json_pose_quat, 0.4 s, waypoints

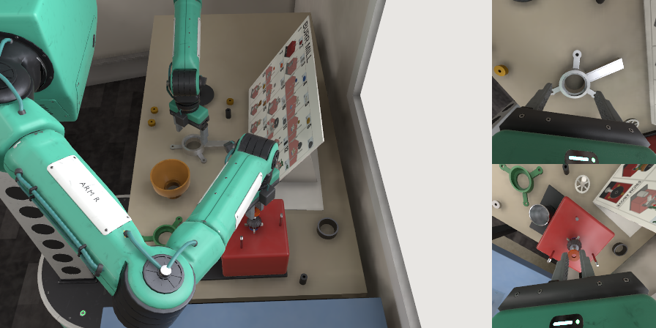R 500 -221 947, 0 -1 -100, 70 71 -1, 22. L 326 145 804, -1 -1 -100, 81 -58 0, 86. Base. Camera 457 -802 1887, 2 61 -79, 100 -3 0
{"right": {"position": [0.500, -0.221, 0.947], "rotation": [0.002, 0.379, 0.926, -0.004], "gripper": 0.022}, "left": {"position": [0.326, 0.145, 0.804], "rotation": [0.002, 0.889, 0.457, -0.004], "gripper": 0.086}, "base": [0.000, 0.000, 0.000]}

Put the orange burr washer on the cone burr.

{"right": {"position": [0.499, -0.220, 0.930], "rotation": [0.002, 0.378, 0.926, -0.003], "gripper": 0.013}}
